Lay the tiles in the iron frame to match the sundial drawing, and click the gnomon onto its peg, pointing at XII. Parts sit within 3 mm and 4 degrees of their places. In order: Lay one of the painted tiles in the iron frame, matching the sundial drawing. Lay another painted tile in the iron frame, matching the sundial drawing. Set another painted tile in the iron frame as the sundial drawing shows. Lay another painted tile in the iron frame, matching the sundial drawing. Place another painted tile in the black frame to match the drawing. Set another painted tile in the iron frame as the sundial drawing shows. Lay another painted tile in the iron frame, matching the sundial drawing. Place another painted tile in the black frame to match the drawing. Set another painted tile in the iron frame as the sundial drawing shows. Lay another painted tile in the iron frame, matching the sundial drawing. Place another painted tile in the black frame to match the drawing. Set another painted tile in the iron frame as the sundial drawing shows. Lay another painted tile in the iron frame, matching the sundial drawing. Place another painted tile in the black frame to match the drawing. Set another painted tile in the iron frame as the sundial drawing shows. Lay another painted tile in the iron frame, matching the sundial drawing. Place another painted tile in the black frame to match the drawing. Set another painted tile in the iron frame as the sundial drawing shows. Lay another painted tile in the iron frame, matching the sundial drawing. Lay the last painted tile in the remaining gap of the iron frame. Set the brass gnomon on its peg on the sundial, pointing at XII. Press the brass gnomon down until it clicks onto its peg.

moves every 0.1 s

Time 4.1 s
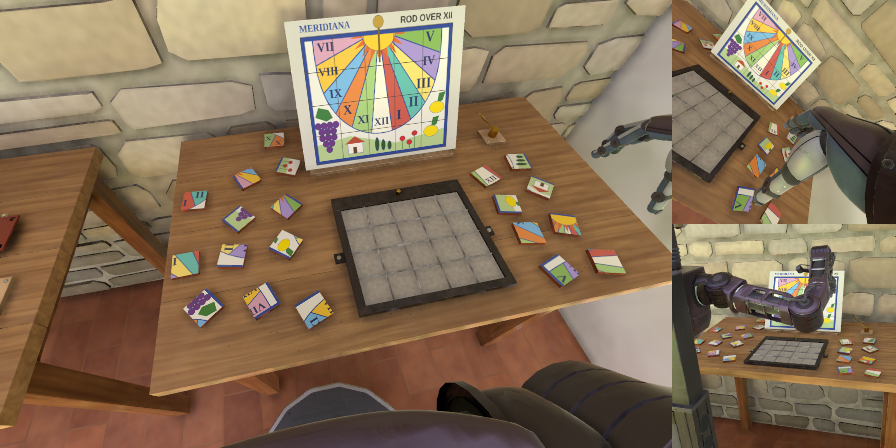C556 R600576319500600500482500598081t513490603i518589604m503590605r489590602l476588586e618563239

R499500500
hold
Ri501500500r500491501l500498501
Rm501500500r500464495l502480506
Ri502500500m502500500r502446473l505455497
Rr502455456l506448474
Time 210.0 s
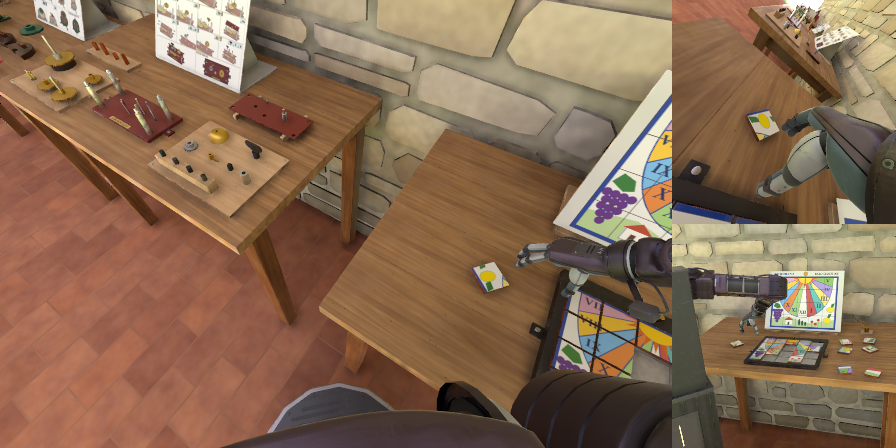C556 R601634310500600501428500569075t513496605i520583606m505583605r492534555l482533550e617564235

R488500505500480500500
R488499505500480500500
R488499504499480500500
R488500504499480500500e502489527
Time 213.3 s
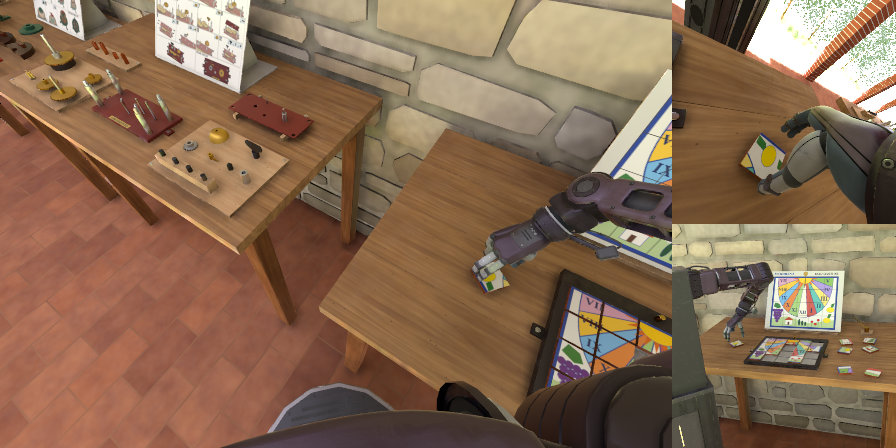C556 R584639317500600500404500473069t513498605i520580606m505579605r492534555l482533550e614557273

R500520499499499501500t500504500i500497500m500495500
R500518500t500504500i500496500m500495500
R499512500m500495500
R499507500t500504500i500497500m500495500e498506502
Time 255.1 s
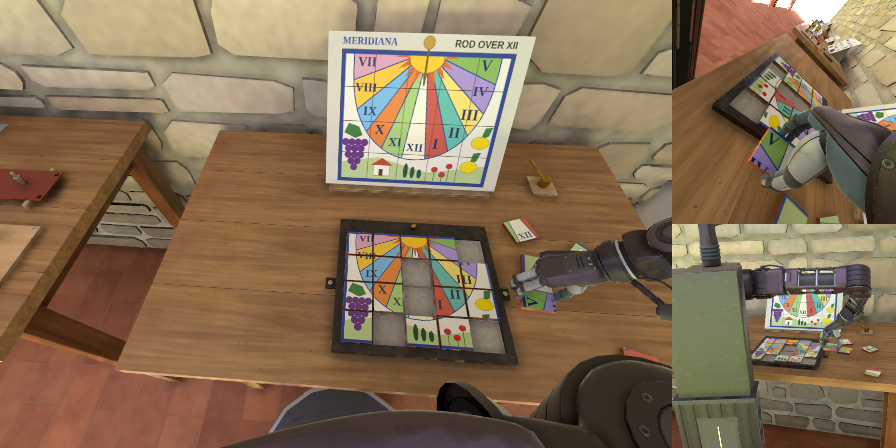C556 R593634304500600499402500522052t512505605i520570606m505570605r492535548l482535543e619551247

R469499547500522500500
R469500547500521500500
R470500545501522500500
R473500541501522499500
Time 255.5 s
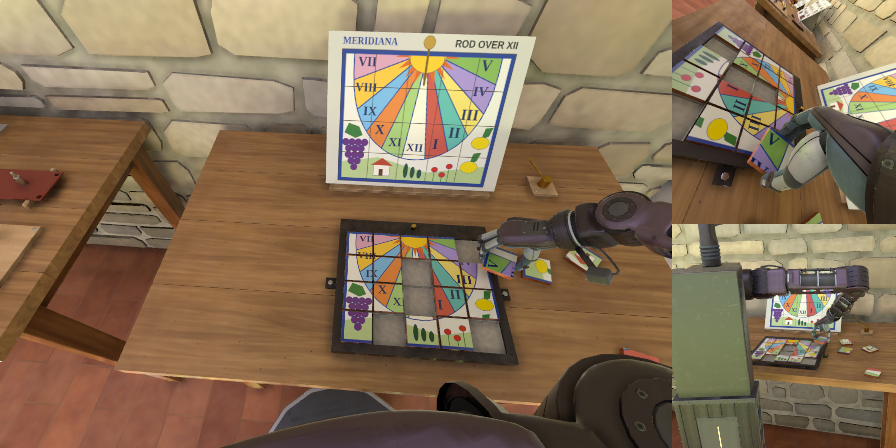C556 R582634321500600499412500548052t512505605i520570606m505570605r492535548l482535544e618554257

R478499533501522499500
R483499525501522500500
R489499516501521500500
R493499509500521500500
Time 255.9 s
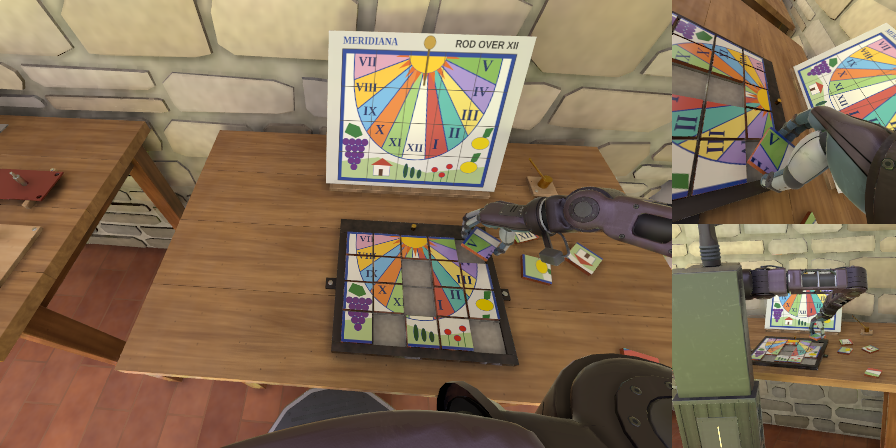C556 R577634330500600500429500571052t512505605i520570606m505570605r492535548l482535544e617556263

R496499504500522500500
R497500501500522500500
R498500499500522500500
R499500499500522500500
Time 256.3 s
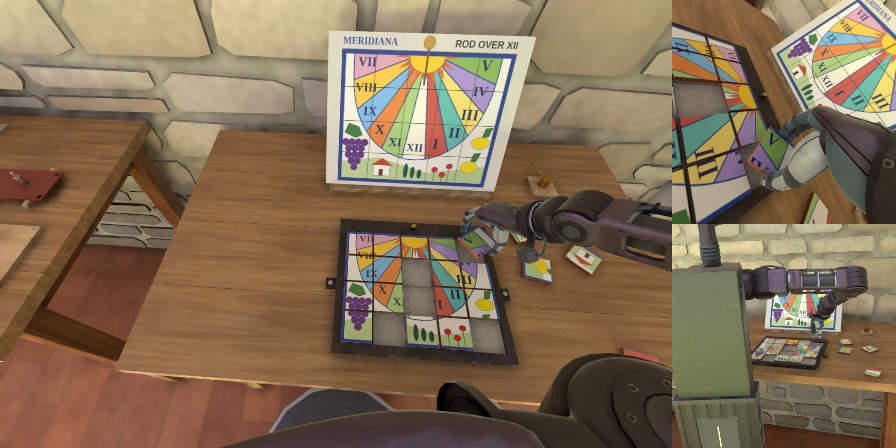C556 R576634331500600499452501588052t512505605i520570606m505570605r492535548l482535544e617555262

R499499500500522500500
R499499500500522500500
R499499500501522500500
R499500500501522499500
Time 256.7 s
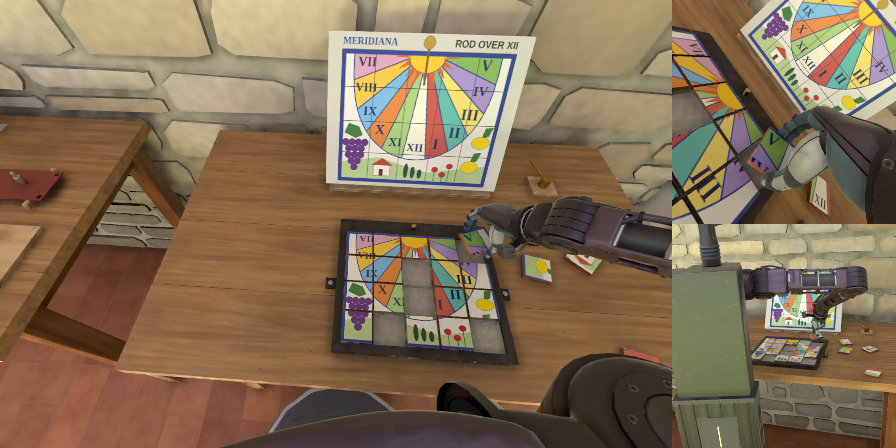C556 R576634331500600500479500598052t512505605i520570606m505570605r492535548l482535544e617555262

R499502500500521500500
R499505500500519500500
R499508500500515500500
R499510500500511500500
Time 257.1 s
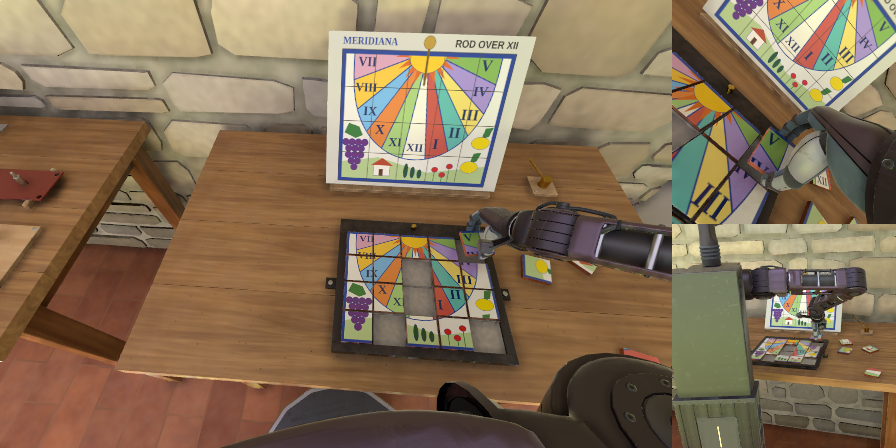C556 R576636331500600500502500600052t512505605i520570606m505570605r492535548l482535544e616557265

R499509500500508500500
R499508500
R499504500500502499500
R499502499
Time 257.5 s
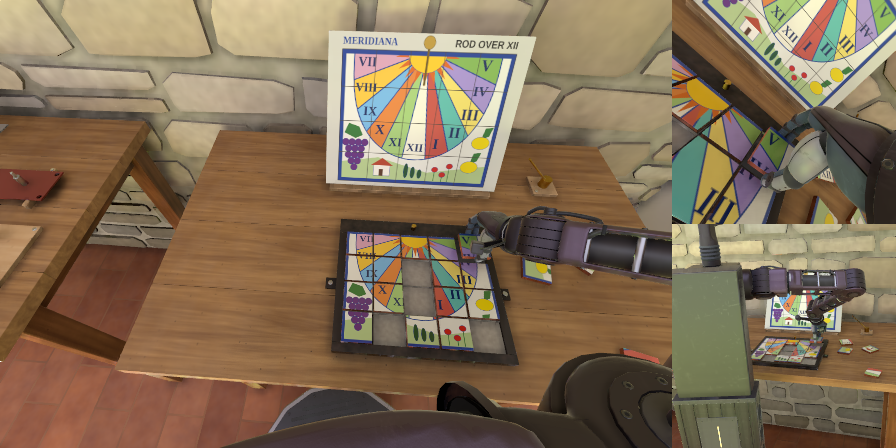C556 R576639331500600500508500600052t512505605i520570606m505570605r492535548l482535544e616558267

hold
hold
hold
R500504501497500506500
R501508502495500511500
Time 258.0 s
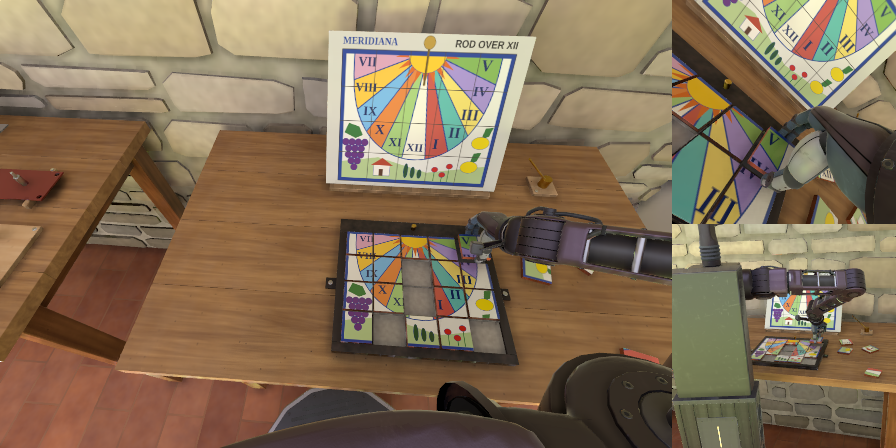C556 R576639331498600499508501600052t512505605i520570606m505570605r492535548l482535544e616558267

R501509502495500511500
R501507502497500508500
R499504501498500505500
R500503500499500502500
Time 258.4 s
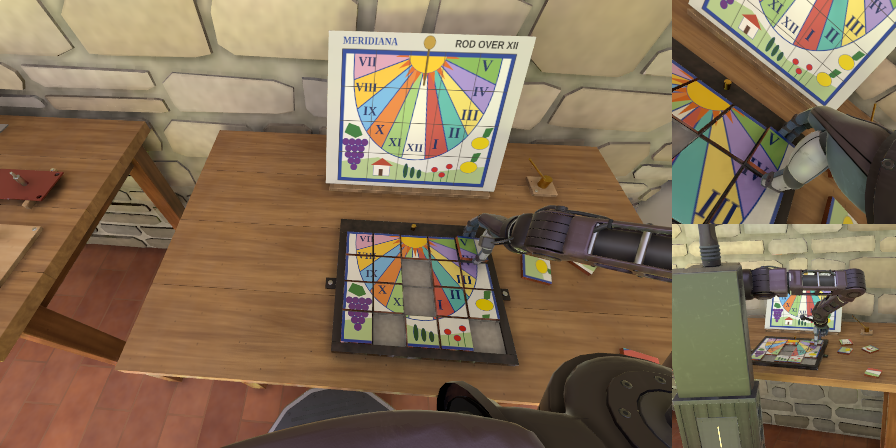C556 R577642331486599494507507599052t512505605i520570606m505570605r492535548l482535544e616559267

R500501500
R501500501
hold
hold
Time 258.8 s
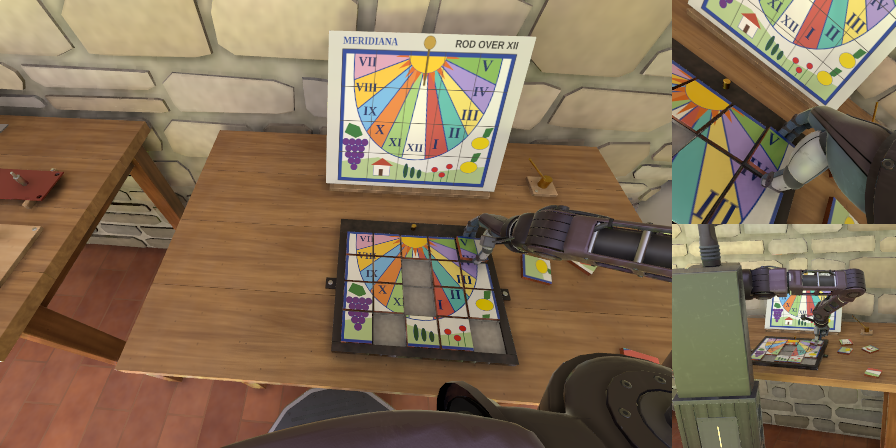C556 R577642332486599493507508599052t512505605i520570606m505570605r492535548l482535544e616559267

hold
Rt500506500m501497500
Rt500502500i500499500m500499500
Rt500499500i500501500m500501500
Rt500497500i500504500m499503500
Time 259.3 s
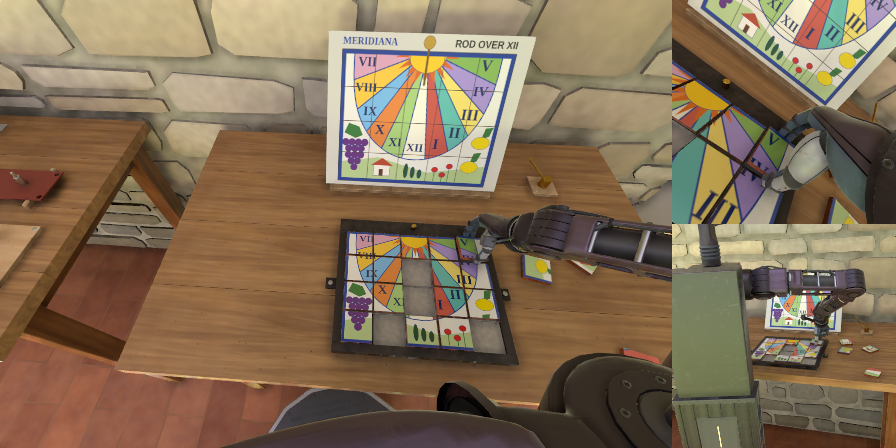C556 R577642332486599493507508599054t512504604i520570606m505570605r492535548l482535544e616559267

Rt500495500i500505500m500505500
Rt500496500
Rt500499500
Rm500502500
R499499500m500502500
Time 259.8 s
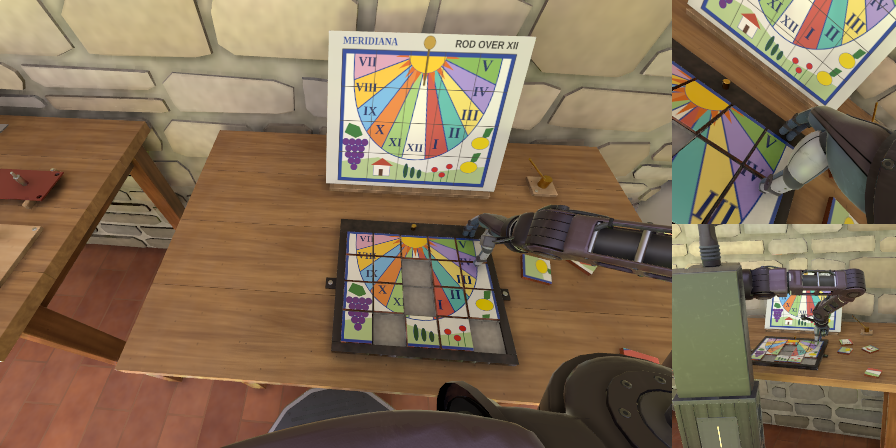C556 R577642332486599493507508599062t512500604i520575606m505575605r492535548l482535544e616559267

R499495500
R499491500i500502500m500502500
R499490500r500500502l500499503
R499491500r500500503
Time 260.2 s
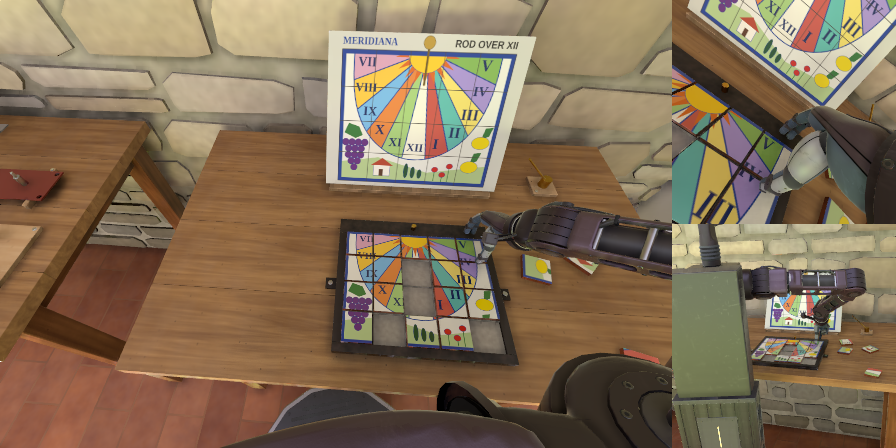C556 R577640332486599493507508599063t512501604i520576606m505576605r492536548l482535544e616558266

R499494500r500499503l500500503
Rl501499503
Rr500500502
Rr500500502l501499503
Rl500500501
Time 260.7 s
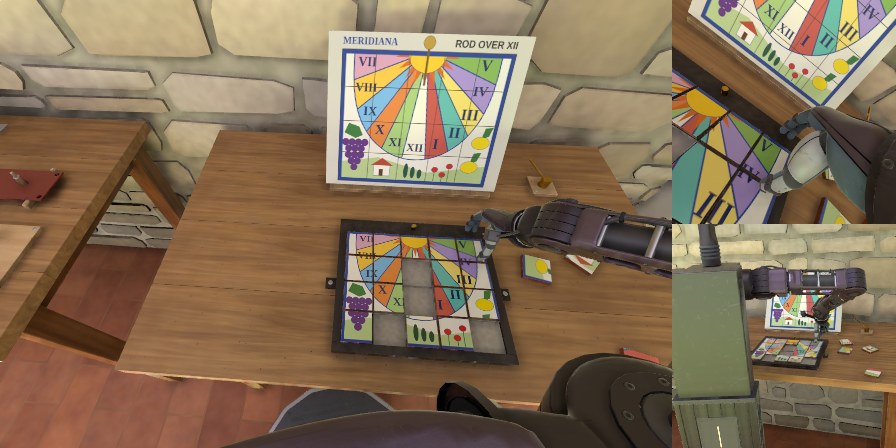C556 R577638332486599493507508599064t512501604i520577606m505577605r492535553l482533549e616557266

R499500499r500500502l500500501
R500500499t500495500i500506500m500506500
R505497497501501499500
R512493495501503497500r500499501
R523490492502505495500
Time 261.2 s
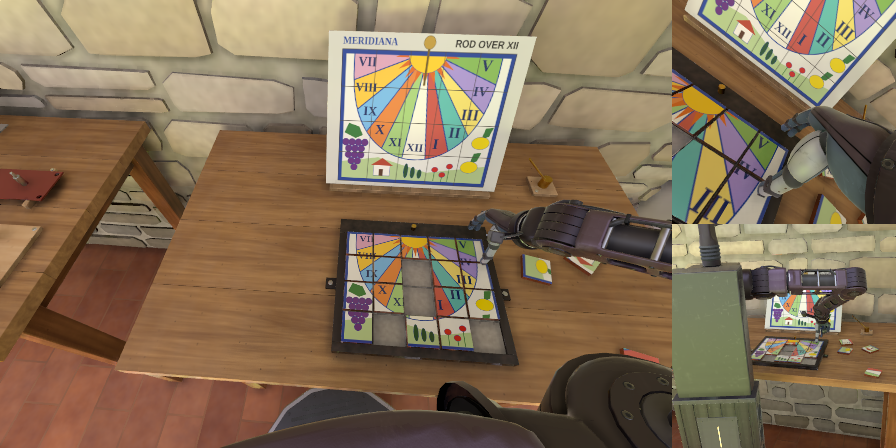C556 R579638331487599494509507599074t512496604i520583606m505582605r492535555l482533550e617557264

R533489489503507493500
R543491485503509492500
R547494483503510492500
R546500484502510494500
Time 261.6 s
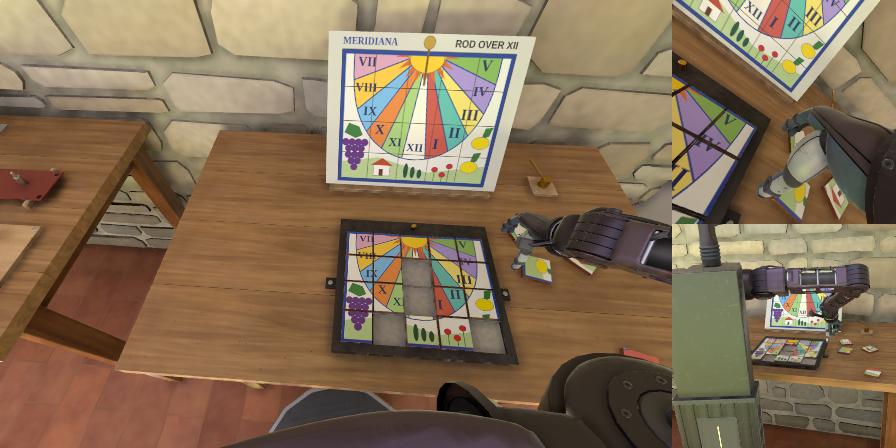C556 R595634326496600499520502598074t512496604i520583606m505583605r492534555l482533550e618552254

R541505486501509496500
R533509489500507497500
R523510493500505499500
R513509496
